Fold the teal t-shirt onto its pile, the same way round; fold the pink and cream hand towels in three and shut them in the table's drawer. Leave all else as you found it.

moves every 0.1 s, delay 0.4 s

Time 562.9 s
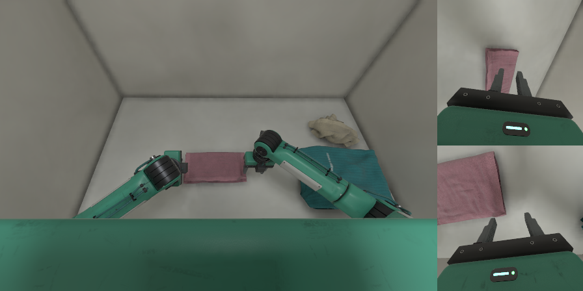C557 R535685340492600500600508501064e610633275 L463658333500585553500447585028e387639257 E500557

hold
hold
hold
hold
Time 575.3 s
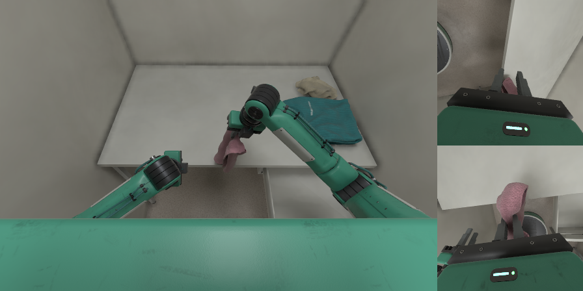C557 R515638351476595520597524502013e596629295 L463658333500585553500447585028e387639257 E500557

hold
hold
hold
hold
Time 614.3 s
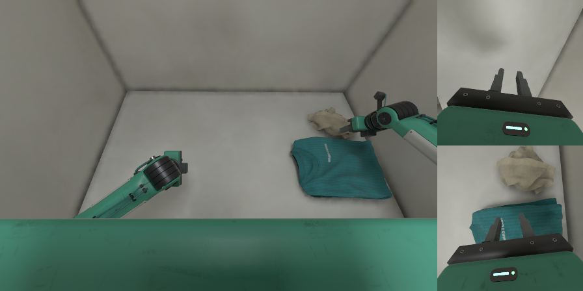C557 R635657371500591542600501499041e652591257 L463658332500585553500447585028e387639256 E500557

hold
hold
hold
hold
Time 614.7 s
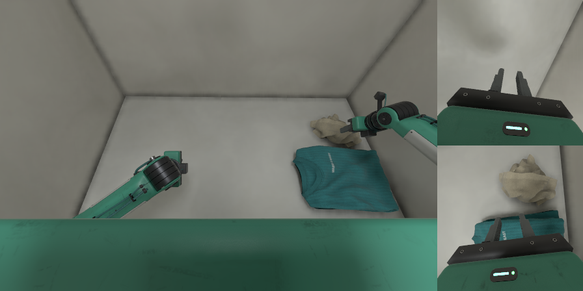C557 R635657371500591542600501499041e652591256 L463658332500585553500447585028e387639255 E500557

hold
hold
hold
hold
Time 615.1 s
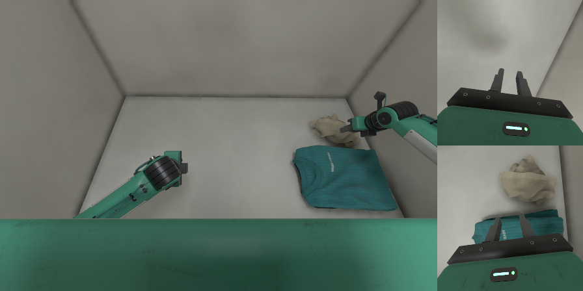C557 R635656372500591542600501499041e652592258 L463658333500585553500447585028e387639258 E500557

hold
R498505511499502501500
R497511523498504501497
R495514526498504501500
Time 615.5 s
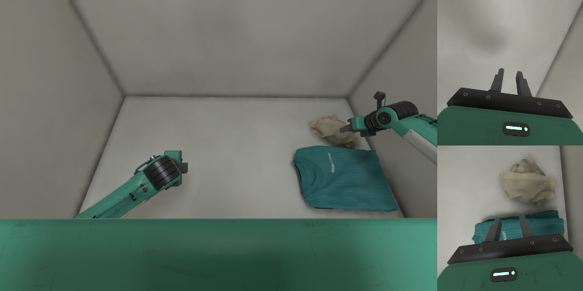C557 R635657371500591542600501499041e652592258 L463658333500585553500447585028e387639257 E500557

R496514525498505501500
R496516522498505501500
R495517520499505501500
R495519519499505501500
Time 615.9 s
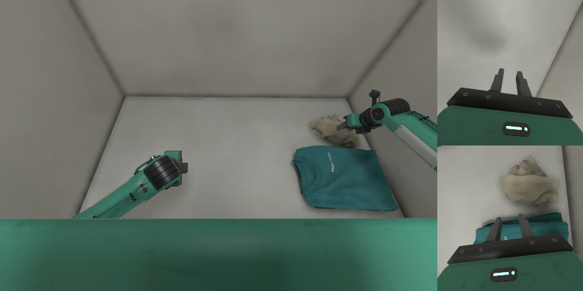C557 R634660378500591540600502496038e648596263 L463658333500585553500447585028e387639258 E500557

R495520518498504501500
R494523517499504501500
R493525516499504501500
R493526515499504501500
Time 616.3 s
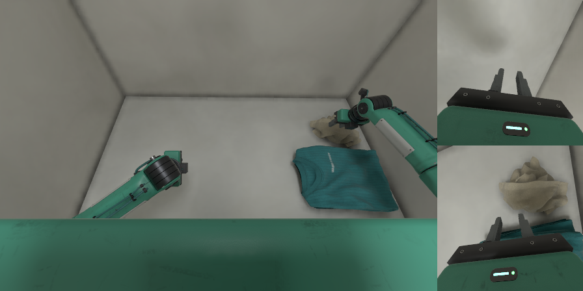C557 R632668388500593538599504488038e640604274 L463658333500585553500447585028e387639257 E500557

R493524513499504501500
R495515507499503501500
R498504502
hold
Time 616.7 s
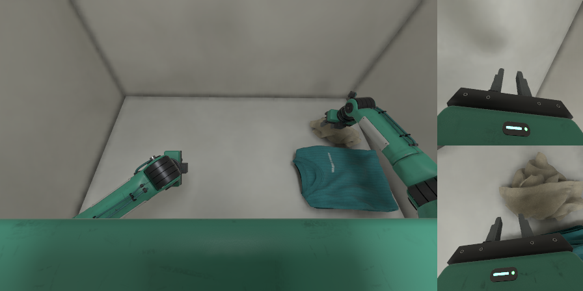C557 R630679396500594535598506482038e631610283 L463658333500585553500447585028e387639257 E500557

hold
hold
hold
R500500499500494497497
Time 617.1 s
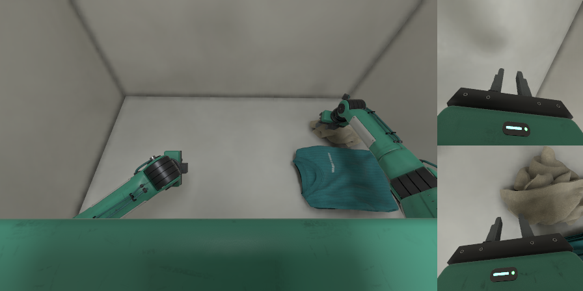C557 R629685399500594534597507479038e625612289 L463658333500585553500447585028e387639257 E500557

R500501498500487495500
R501501498499485494500
R501502498499485495500
R500503499499485495500
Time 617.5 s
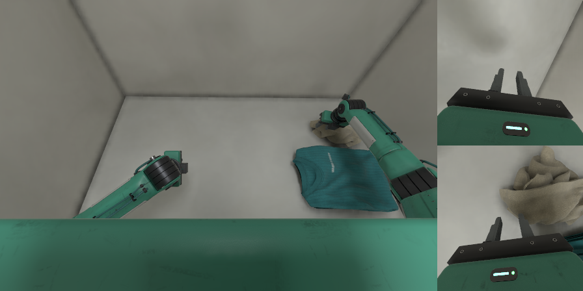C557 R629685399500594534597507479038e625612289 L463658333500585553500447585028e387639257 E500557

R500504499499485494500
R500504499500485494500
R500505499500485494497
R500506498499485494497
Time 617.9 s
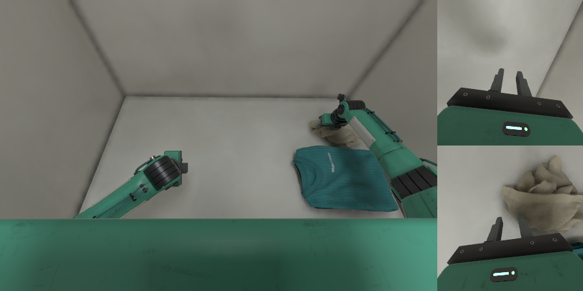C557 R630687399501594533600499499035e625612290 L463658333500585553500447585028e387639257 E500557

R500506498499485495500
R501506498499485495500
R500507499499486495500
R499509500499491496500
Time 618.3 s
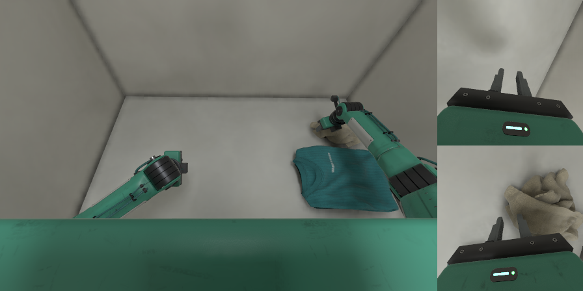C557 R630690399502595532596490525032e624611291 L463658333500585553500447585028e387639257 E500557

R499511502
R499513503
R499513504
R499511504
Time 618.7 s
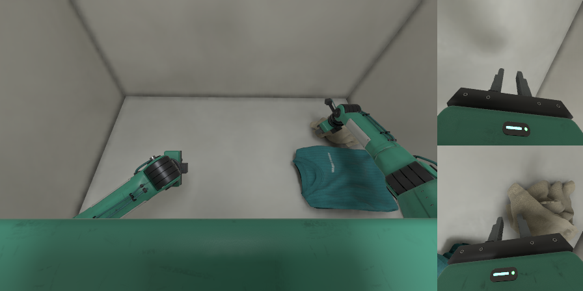C557 R631693398502595531588483545032e623611293 L463658333500585553500447585028e387639257 E500557

R500507503
hold
hold
R499501498500500500492
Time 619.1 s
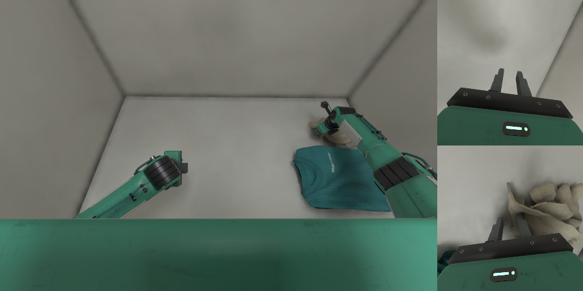C557 R630699400502595530587483546032e617613297 L463658333500585553500447585028e387639257 E500557

R500501499
R500501499
hold
hold
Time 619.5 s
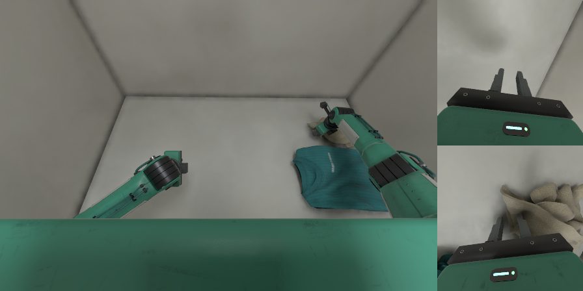C557 R631701401503595531587482546032e615613299 L463658333500585553500447585028e387639257 E500557

R499501499500500501493
hold
hold
R499501498500500500500
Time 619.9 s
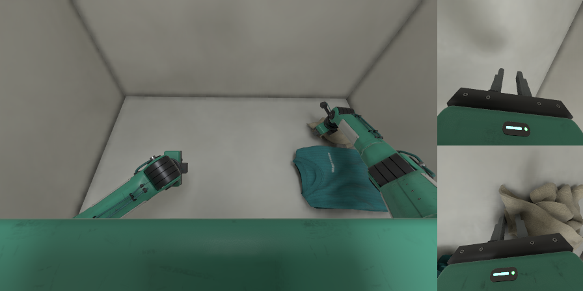C557 R631701402503595531587482546024e615613299 L463658333500585553500447585028e387639257 E500557

R499501498500500500492
hold
R499502498
hold
hold
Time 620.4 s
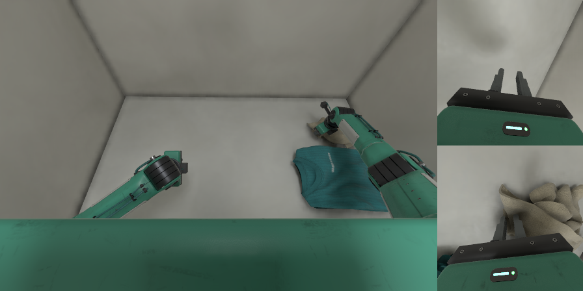C557 R631701402503595531587483546017e615613299 L463658333500585553500447585028e387639257 E500557

hold
hold
R499501498
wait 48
R499486498501498500500
R497471497503496501500e524493485
R497463496503496501495
R496461497504496501500
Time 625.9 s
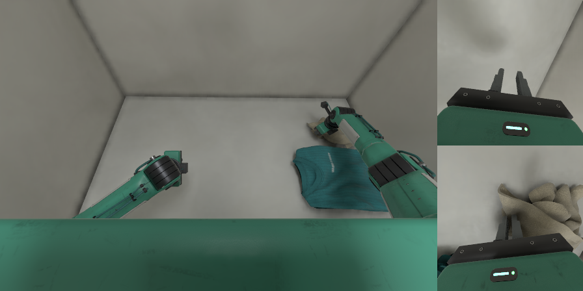C557 R632700402503595531587482546009e615613299 L463658333500585553500447585028e387639257 E500557

R494462498504495501500
R493463498503495501500
R492463498503495501500
R492462498504495501500
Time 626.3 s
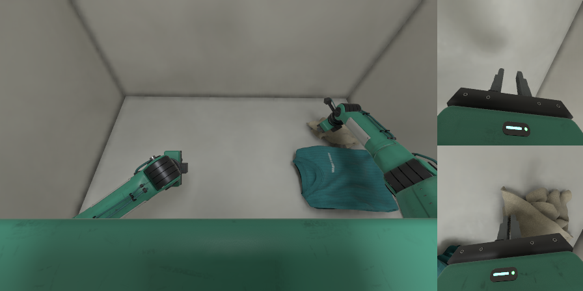C557 R631691401501594534585481549003e623610293 L463658333500585553500447585028e387639257 E500557

R491462498504495501500
R491463498504495502500
R490463498504496502500
R489462498504497501500
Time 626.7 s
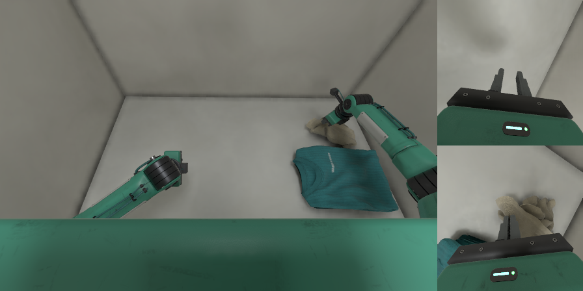C557 R628675401497592539582480554003e631606287 L463658333500585553500447585028e387639257 E500557

R487462499504498501500
R486461499505498501500
R484461499505498501500e508488498
R482461499504497501500
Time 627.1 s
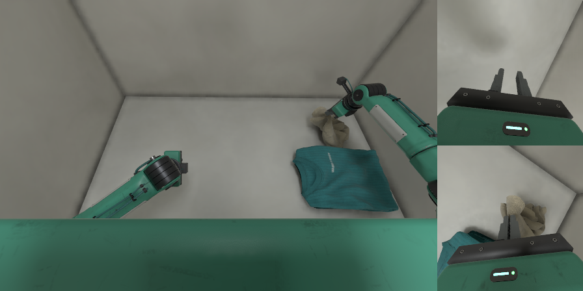C557 R625659400492589544578478558003e637601283 L463658333500585553500447585028e387639257 E500557

R481461499504497501500
R479461499505497501500
R478461499505498501500
R478462499504498501500
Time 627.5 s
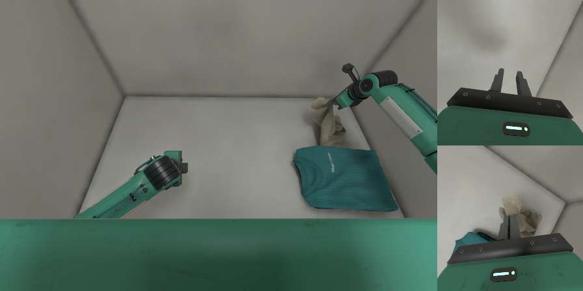C557 R619642400490586550577475559003e641596280 L463658333500585553500447585028e387639257 E500557

R477463498504497501500
R476464499505497502500
R475464498505498502500
R475465498505498501500
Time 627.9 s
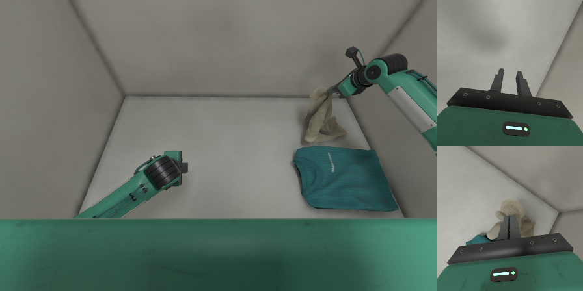C557 R610626400487582555575472560003e643593280 L463658333500585553500447585028e387639257 E500557

R475466498505497501500
R475468498504497501500
R474469498504498501500
R474470497504498501500
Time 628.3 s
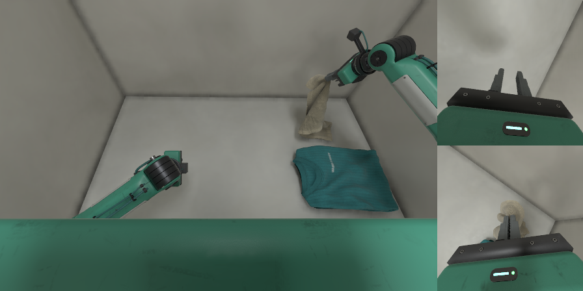C557 R600611400483578560573469561003e643590282 L463658333500585553500447585028e387639257 E500557

R474471496504498502500
R473471495504499502500
R471471495504498501500
R471472495504498501500
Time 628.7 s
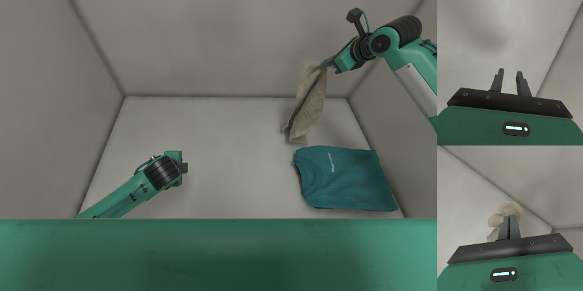C557 R591598399480574564572467561003e642589287 L463658333500585553500447585028e387639257 E500557

R470473494504498502500
R470473494504498501500
R469473493504498501500
R467474493504499502500
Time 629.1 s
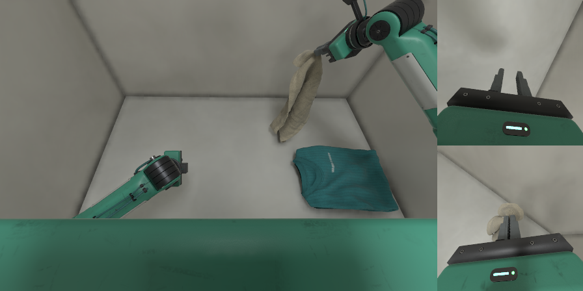C557 R578584398477569568571464561003e639588292 L463658333500585553500447585028e387639257 E500557

R466475493504499502500
R466474492505498501500
R466475492505498501500
R466476491504498502500
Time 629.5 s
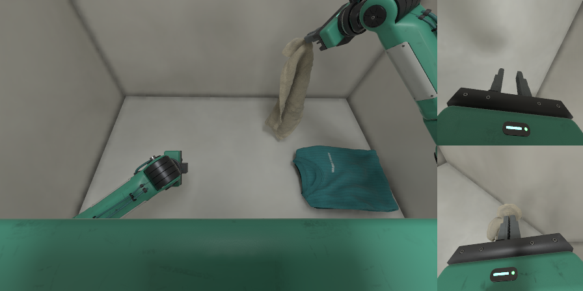C557 R566573396473565571570462560003e634586299 L463658333500585553500447585028e387639257 E500557

R465477491504498502500
R464478491504498501500
R463478490504498501500
R462478490504498501500
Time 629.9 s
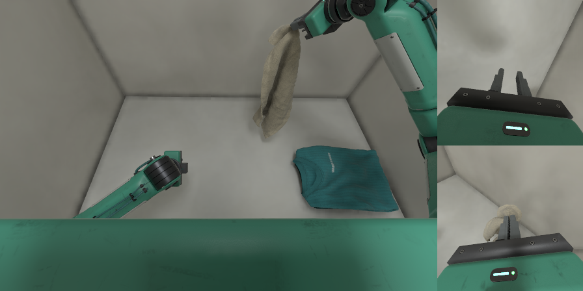C557 R551563393470559575570460559003e627585307 L463658333500585553500447585028e387639257 E500557

R462480490504499502500
R464481491504499502500
R478489493
R493496496501499500500
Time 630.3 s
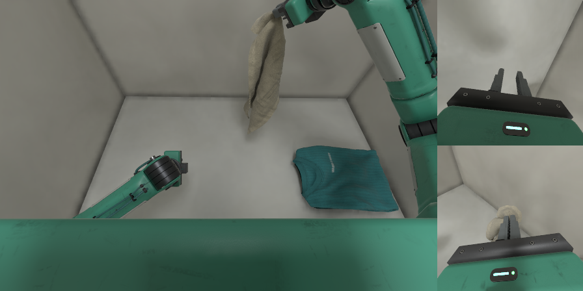C557 R535553390467554577569458559003e618582316 L463658333500585553500447585028e387639257 E500557

hold
R502499499
hold
hold
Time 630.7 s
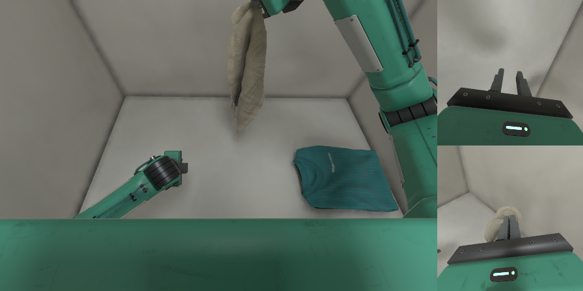C557 R522546387465550579569457558003e609579323 L463658333500585553500447585028e388639257 E500557

hold
hold
hold
E500498
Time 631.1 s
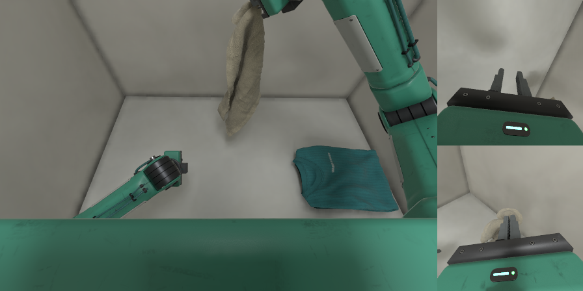C557 R521546387464550579569457558003e608579323 L463658333500585553500447585028e387639257 E500557

E500482
E500456
E500433
E500427
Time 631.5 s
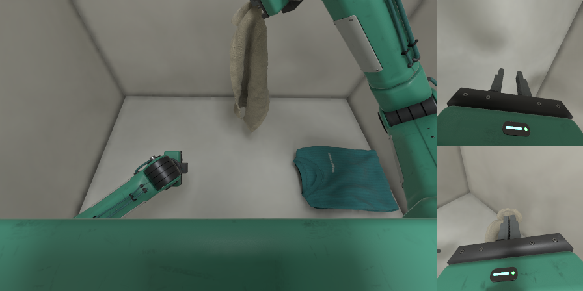C557 R521546387464550579569457558003e609579323 L463658333500585553500447585028e387639257 E500557

E500444
hold
hold
hold
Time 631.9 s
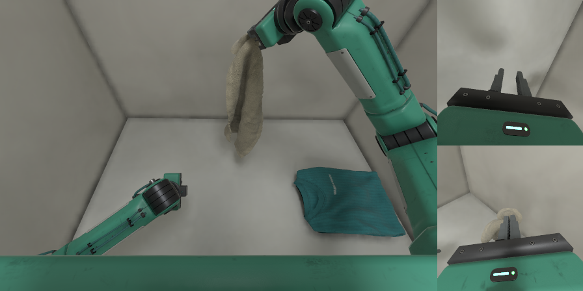C549 R521549385464550579569457558003e609582321 L463661330500585553500447585028e387642255 E500549

hold
hold
hold
hold
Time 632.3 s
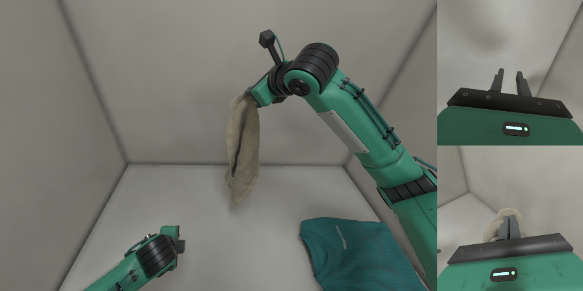C538 R521552382464550579569457558003e609585319 L463664328500585553500447585028e387645252 E500538

hold
hold
hold
hold
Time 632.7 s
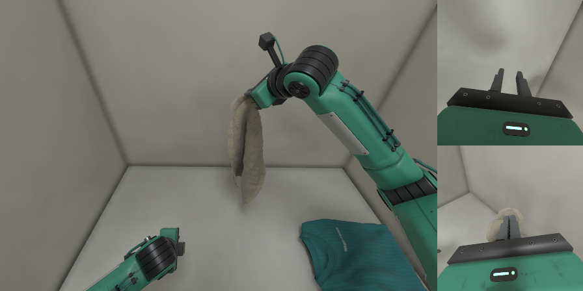C538 R521552382464550579569457558003e609585318 L463664328500585553500447585028e387645252 E500538

hold
hold
hold
hold
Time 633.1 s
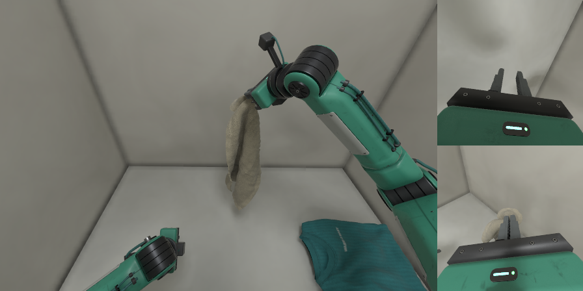C538 R521552382464550579569457558003e609585318 L463664328500585553500447585028e387645252 E500538

hold
hold
hold
hold
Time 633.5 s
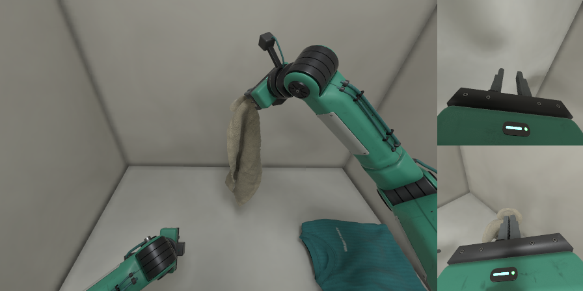C538 R521552382464550579569457558003e609585318 L463664328500585553500447585028e387645252 E500538

hold
hold
hold
hold
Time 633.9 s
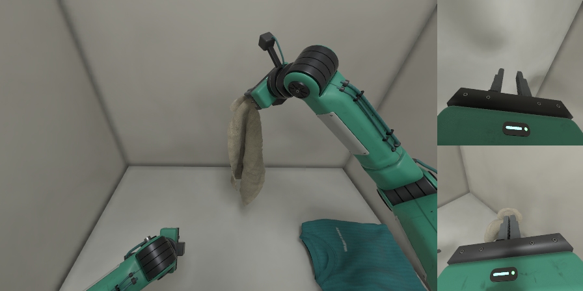C538 R521552382464550579569457558003e609585318 L463664328500585553500447585028e387645252 E500538

hold
hold
hold
hold
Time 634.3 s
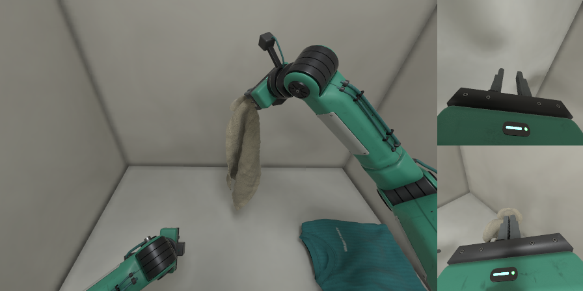C538 R521552382464550579569457558003e609585318 L463664328500585553500447585028e387645252 E500538

hold
hold
hold
hold
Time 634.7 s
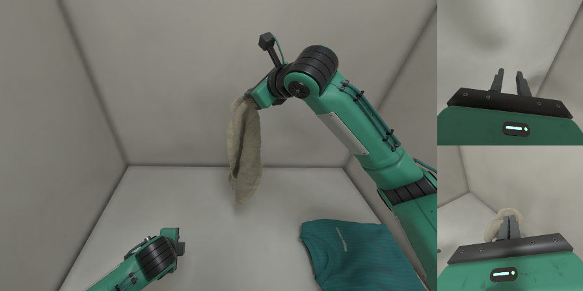C538 R521552382464550579569457558003e609585318 L463664328500585553500447585028e387645252 E500538

hold
hold
hold
hold
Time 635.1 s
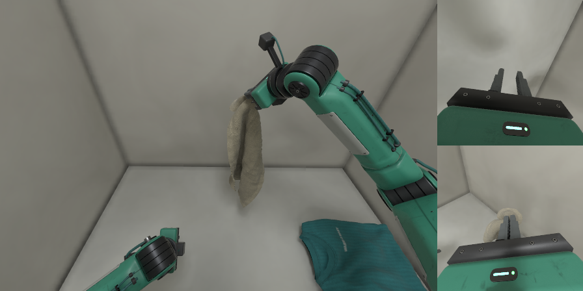C538 R521552382464550579569457558003e609585318 L463664328500585553500447585028e387645252 E500538

hold
hold
hold
hold
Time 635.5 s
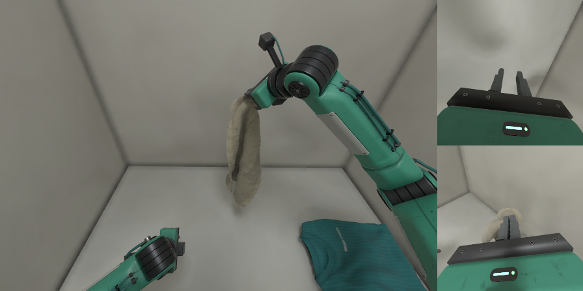C538 R521552382464550579569457558003e609585318 L463664328500585553500447585028e387645252 E500538

hold
hold
hold
hold
